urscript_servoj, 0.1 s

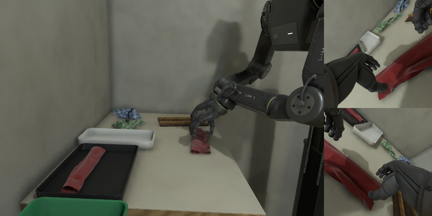R joints -10 42 -40 117 -10 -59 65, 355 -191 56, 2 3 -100, 100 -9 2, 48, tips 12 9 104, 18 69 105, 3 70 105, -11 70 102, -23 72 92. L joints 10 14 -64 101 -19 -72 64, 370 -29 58, 3 -3 -100, -100 9 -3, 48, tips 12 -9 104, 18 -70 105, 4 -70 105, -11 -70 102, -23 -72 92. Torso joints 933. Base. Camera 483 853 373, 5 -97 -24, -100 -6 2
servoj([-0.1694, 0.7290, -0.6912, 2.0456, -0.1678, -1.0337, 1.1323]) # right
rq_move(104) # right
set_thumb([0.012, 0.009, 0.104]) # right
set_index([0.018, 0.069, 0.105]) # right
set_middle([0.003, 0.070, 0.105]) # right
set_ring([-0.011, 0.070, 0.102]) # right
set_little([-0.023, 0.072, 0.092]) # right
servoj([0.1695, 0.2405, -1.1090, 1.7589, -0.3245, -1.2596, 1.1236]) # left
rq_move(103) # left
set_thumb([0.012, -0.009, 0.104]) # left
set_index([0.018, -0.070, 0.105]) # left
set_middle([0.004, -0.070, 0.105]) # left
set_ring([-0.011, -0.070, 0.102]) # left
set_little([-0.023, -0.072, 0.092]) # left
set_torso([0.933])
set_base([0.000, 0.000, 0.0000])

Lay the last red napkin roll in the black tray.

servoj([-0.1348, 0.7236, -0.6940, 2.0294, -0.1229, -1.0446, 1.1037]) # right
set_thumb([0.013, 0.009, 0.104]) # right
set_index([0.018, 0.070, 0.105]) # right
servoj([0.1891, 0.2298, -1.0934, 1.7379, -0.2831, -1.2603, 1.1026]) # left
rq_move(104) # left
set_thumb([0.013, -0.009, 0.104]) # left
set_little([-0.023, -0.071, 0.092]) # left
set_base([0.000, 0.000, -0.0001])
